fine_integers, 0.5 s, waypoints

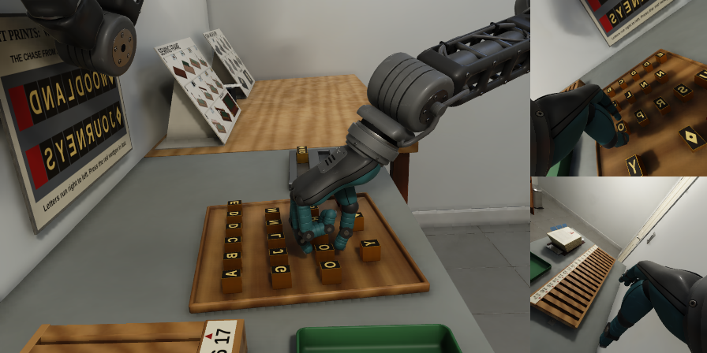R 531 -331 1217, 0 0 -100, 100 0 0, 96, tips 15 -12 123, 21 106 124, 4 106 125, -13 107 122. L 365 -18 916, -1 0 -100, -11 99 0, 16, tips 15 -25 124, 15 -68 126, 7 -43 74, -10 -40 66. Camera 894 -45 1213, -93 -8 -35, -5 100 -8
53111,-33064,121698,-22213,-22214,4,9600,1493,-1202,12307,2112,10563,12425,394,10632,12533,-1256,10667,12163,36511,-1822,91583,1742,-31263,-68,1613,1523,-2457,12450,1526,-6825,12588,650,-4316,7414,-992,-4027,6593

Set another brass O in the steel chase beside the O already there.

53117,-33060,121680,-22211,-22212,1,9600,1492,-1200,12307,2112,10562,12425,393,10631,12533,-1256,10666,12164,36495,-1747,90818,1740,-31276,-66,0,1521,-3588,12274,1629,-5341,12332,651,-4318,7318,-992,-4027,6493
